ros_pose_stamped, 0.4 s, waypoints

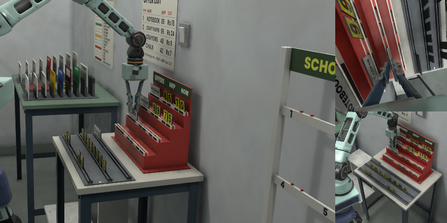R 547 279 137, 0 -1 -100, -96 -29 0, 12. Base. Camera 509 -1495 572, 10 97 -24, 99 -9 5
pose: {position: {x: 0.5469, y: 0.2795, z: 0.1375}, orientation: {x: 0.803, y: -0.596, z: 0.002, w: 0.002}}
gripper: {position: 0.0120}
base: {forward: 0.0000, left: 0.0000, turn_left: 0.000}

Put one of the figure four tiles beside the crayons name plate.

pose: {position: {x: 0.5460, y: 0.2792, z: 0.1518}, orientation: {x: 0.803, y: -0.596, z: 0.002, w: 0.002}}
